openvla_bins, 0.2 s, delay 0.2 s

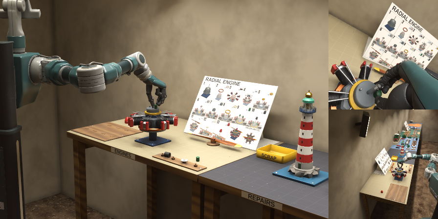R -37 -30 2174, 1 97 25, 87 -13 47, 11, tips 15 32 124, 23 59 125, 6 58 125, -10 43 56, -22 42 51. Base. Camera 1433, 0 -98 -22

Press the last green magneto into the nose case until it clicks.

146 137 103 126 146 133 73 128 128 128 128 128 128 128 128 128 128 127 129 128 127 129 128 128 128
